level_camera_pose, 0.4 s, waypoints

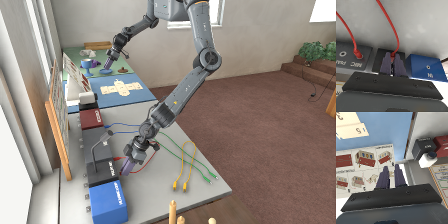R -406 464 1427, -51 82 -27, 46 -1 -89, 18. L -163 644 656, -48 86 -19, 38 0 -93, 12. Base. Camera 699, 1 49 87, 100 -2 0
R399616607449582473546499411018 L459661414452586481538500407012 B500500500

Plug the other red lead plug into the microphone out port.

R398616606449582473546499411018 L458661413450584479538500407000 B500500499
